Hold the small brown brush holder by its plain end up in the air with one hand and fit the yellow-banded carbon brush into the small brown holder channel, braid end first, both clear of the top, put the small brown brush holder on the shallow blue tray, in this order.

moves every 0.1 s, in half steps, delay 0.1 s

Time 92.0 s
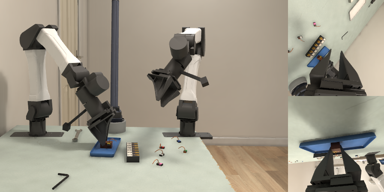C509 R466591541551586496505502600025 L514545515446569453451428451028

hold
hold
hold
R501498502502498499509
R512486493497500493510
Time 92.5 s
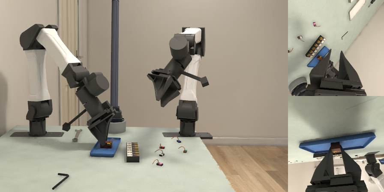C509 R466591541551586496504502600025 L514545515446569453451428451028

R516484492495500491506
R515482490
R510474492495498493500
R503464492498498494508
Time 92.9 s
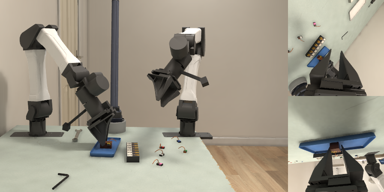C509 R466591542552585497504501600031 L514545515446569452451428451028

R498446494
R492428497
R485408499
R478396504
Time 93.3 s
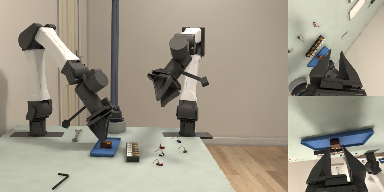C509 R465586541553585496505502600039 L514545515446569452451428451028

R471398509
R469408514
R471428515
R474450516
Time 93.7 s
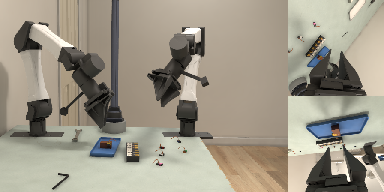C509 R464574540555583494505504600039 L514545515446569452451428451028

R480468514
hold
hold
hold
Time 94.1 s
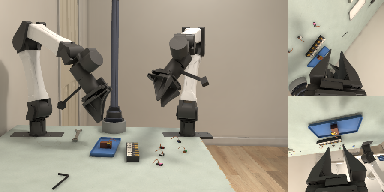C509 R461571542553585496505502600039 L514545515446569452451428451028

R506500500500496504509
R513516495500494511500
R519530493499492515500
R521542492501490519500
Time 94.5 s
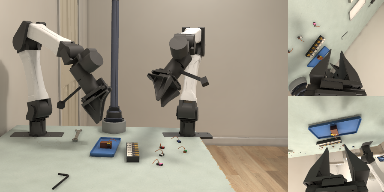C509 R461571542552585497504502600048 L514545515446569452451428451028

R527546488498490518500
R533538481495490510500
R538534475491492505500
R535532474491492504500
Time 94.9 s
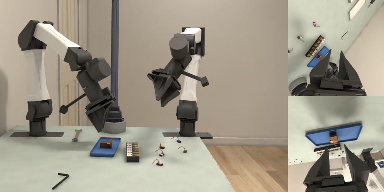C509 R463578543543590501500498600048 L514545515446569452451428451028

R526538484493494505500
R516542492496494506500
R511538496498496505500
R507532495
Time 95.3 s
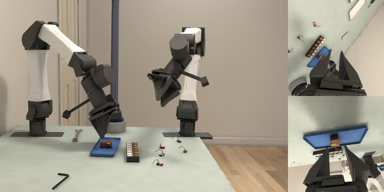C509 R465583542540592502499499600048 L514545515446569452451428451028

R503526497
R499522498
R499520498
hold
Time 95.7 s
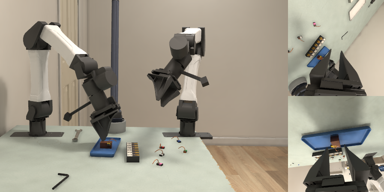C509 R466585541540592501498499600048 L514544515446569452451428451028

hold
hold
hold
R515510494498498501500
R532508488497500499500
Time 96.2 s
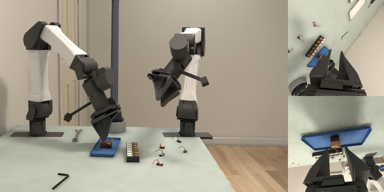C509 R466585541540591501498499600048 L514544515446569452451428451028

R539514485
R543518484
R536524487496502500500
R521530494498502501500
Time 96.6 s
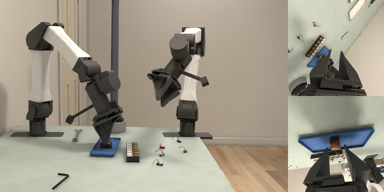C509 R468588541539592503498498600048 L514544515446569452451428451028

R512530498
R507526497
hold
hold
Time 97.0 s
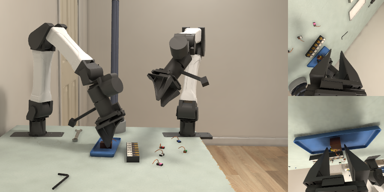C509 R470590540539592502498499600048 L514544515446569452451428451028

hold
R497516503499502503497
R497516503500502504496
hold
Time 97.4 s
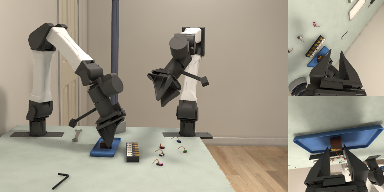C509 R471590540540592502498499600044 L514544515446569452451428451028

R497514503501502504497
hold
R497514503501502502497
hold
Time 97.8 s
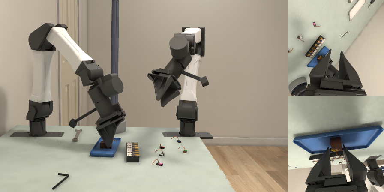C509 R471590540539592501498499600038 L514544515446569452451428451028

R497514503501502502497
hold
R497512503501502502497
hold
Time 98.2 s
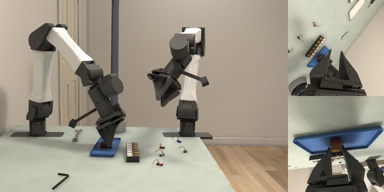C509 R470591540539592501498499600032 L514544515446569452451428451028

R497512503501502502497
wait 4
R497512503501502502496
hold
hold
hold
R497512503501502502509
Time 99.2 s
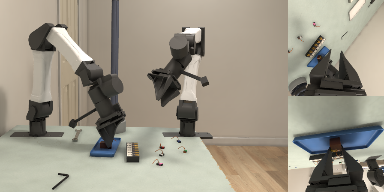C509 R471591540540592501498499600030 L514544515446569452451428451028

hold
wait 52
R500504500500500500500
R504498499499500498510
R504496499499500498506
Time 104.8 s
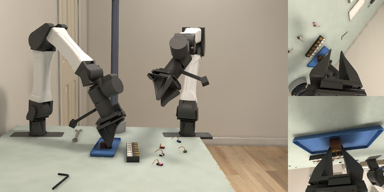C509 R471591540540592501498499600031 L514544515446569452451428451028

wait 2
R503494497
R502482493497500497500
R500464489495500498508
R498444494496498495500
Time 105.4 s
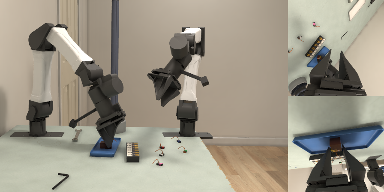C509 R471591540540592501498499600037 L514544515446569452451428451028

R496420500498498494500
R494394500
R487380500
R481384505500496496500
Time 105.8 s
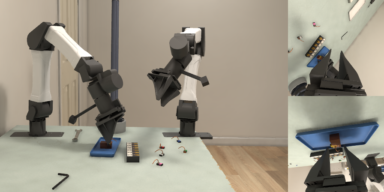C509 R470585540541591501498500600045 L514544515446569452451428451028

R473400508
R472424511
R473446512
R479464512
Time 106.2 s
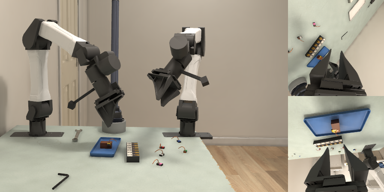C509 R469571539544590499498502600045 L514544515446569452451428451028

hold
hold
hold
hold
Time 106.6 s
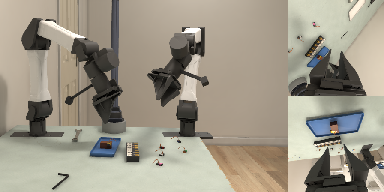C509 R467570540541591502497499600045 L514544515446569452451428451028

hold
hold
hold
hold
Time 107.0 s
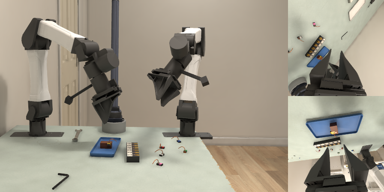C509 R466570541540592502497499600045 L514544515446569452451428451028

hold
hold
hold
hold
